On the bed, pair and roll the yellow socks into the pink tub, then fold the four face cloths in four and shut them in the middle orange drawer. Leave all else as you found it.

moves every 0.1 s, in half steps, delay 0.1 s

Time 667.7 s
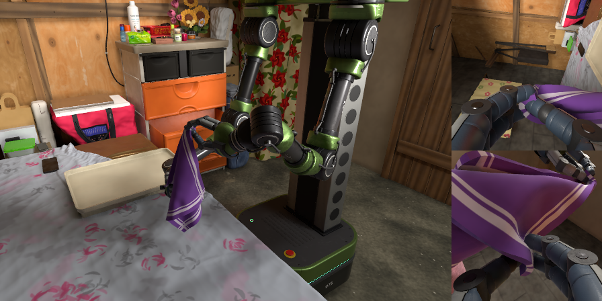C525 R454625467512445417486417553000t500494647i512506647m488508647e509610571 L475576452416494555497600506000t500506644i512500646m488497647e571610472

R497486578523490493500t500530480 L529544518502472482500
R499484579526492495500 L529544518502472482500
R501480578529496494500 L529544518503472480500
R501476578531498496500m500475487 L530544516503472480500
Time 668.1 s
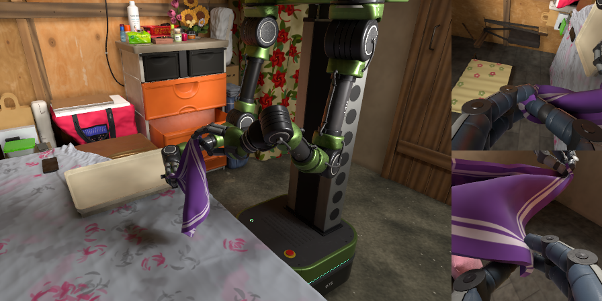C525 R453624479514457411481410540000t500494646i512506647m488508647e515612578 L479583454409503541506600508000t500506644i512499646m488497647e578613481

R505472576534502498500 L530544516503474480500
R508468575536504499500 L528544515503474480500
R513466571538508500500 L527544517503476480500
R514462569538510500500 L527542517504476482500
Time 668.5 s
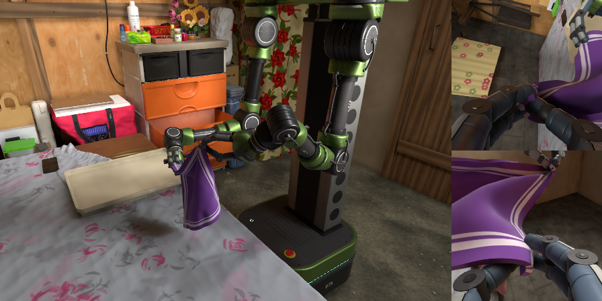C525 R454619491512476404480404522000t500495646i512506647m488508647e523614583 L484591456405512527516598511000t500506644i512499647m488497647e586614489

R517460564537514501500 L527542517503476483500
R517458560537516501500 L526540516503478483500
R520456555537518501500 L524538515502480482500
R522456551534520502500 L525538513502480482500
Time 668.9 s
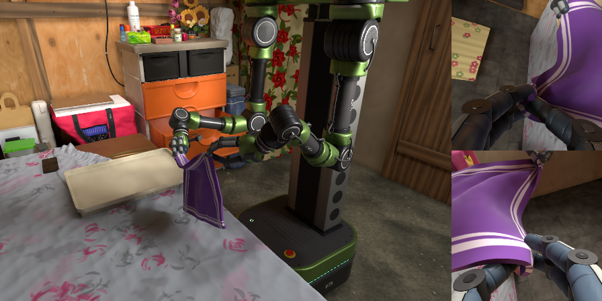C525 R456614501503497400482402502000t500495646i512506647m488508647e530614587 L488598458403521515524596516000t500506644i512499647m488497647e592614495

R524454545531520503500 L523536512501482484500
R527456540529520502500 L522534511501482487500
R525460532525516501500 L519528512500486488500
R521468523520514503500 L515522509501490491500
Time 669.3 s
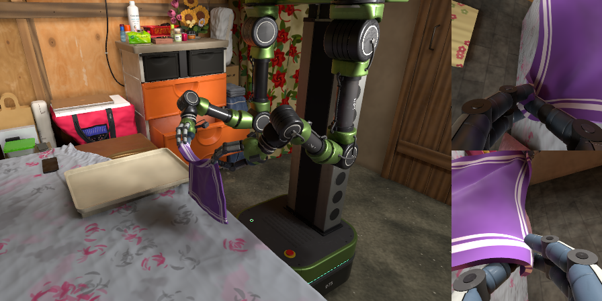C525 R459607508492514401483402487000t500495646i512506647m488508647e536614589 L491604460405529506530594519000t500506644i512499647m488497647e598614499

R513480513512508503500 L510514506500494493500
R507490507506504501500
R503496502
hold
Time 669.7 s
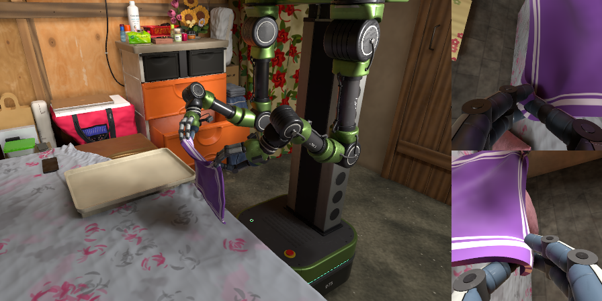C525 R461605509488519403483403483000t500495646i512506647m488508647e537614589 L492606460405532503532593520000t500506644i512498647m488497647e599614500

hold
hold
hold
hold
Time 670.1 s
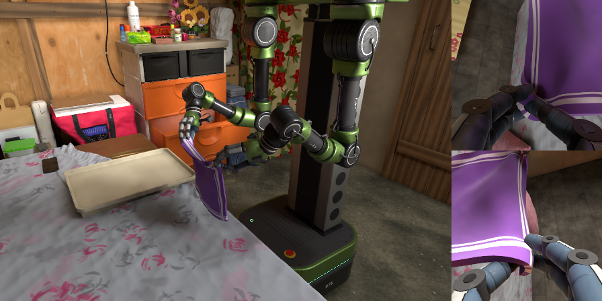C525 R461605509488519403483403483000t500495646i512506647m488508647e537614589 L492606460405532503532593520000t500506644i512498647m488497647e599614500

R503498499
hold
hold
hold
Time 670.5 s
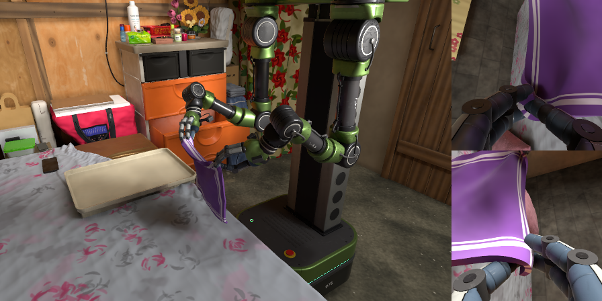C525 R461605509488519403483403483000t500495646i512506647m488508648e537614589 L492606460405532503532593520000t500506644i512498647m488497647e599614500

hold
hold
hold
hold
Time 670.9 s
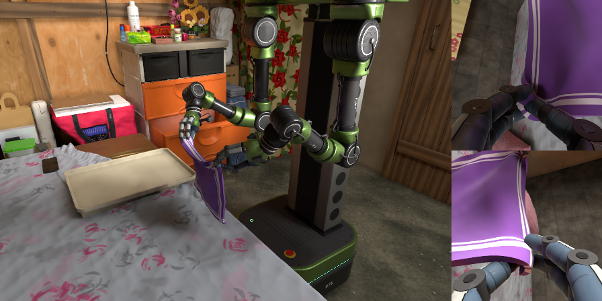C525 R461605509488519403483403483000t500495646i512506647m488508648e537614589 L492606460405532503532593520000t500506644i512498647m488497647e599614500

hold
hold
hold
hold
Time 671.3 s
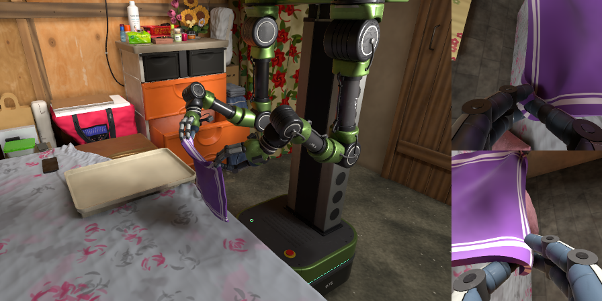C525 R461605509488519403483403483000t500495646i512506647m488508648e537614589 L492606460405532503532593520000t500506644i512498647m488497647e599614500

hold
hold
hold
hold
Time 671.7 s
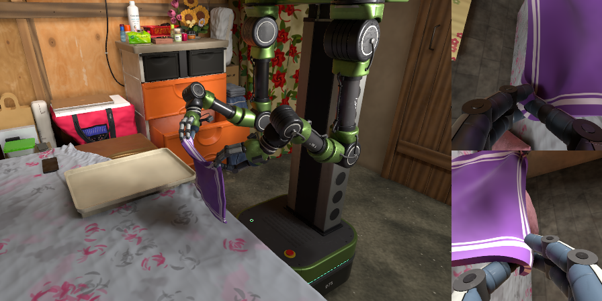C525 R461605509488519403483403483000t500495646i512506647m488508648e537614589 L492606460405532503532593520000t500506644i512498647m488497647e599614500

hold
hold
hold
hold
